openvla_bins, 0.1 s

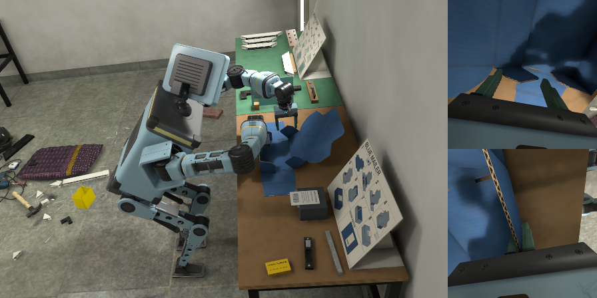R 176 39 2013, 14 77 62, -99 10 10, 3. L 316 -112 2065, 15 77 61, -99 11 10, 79. Base. Camera 1326, -12 -77 -63

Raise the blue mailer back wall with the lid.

128 128 128 128 128 128 1 121 126 127 128 129 130 155 128 128 128
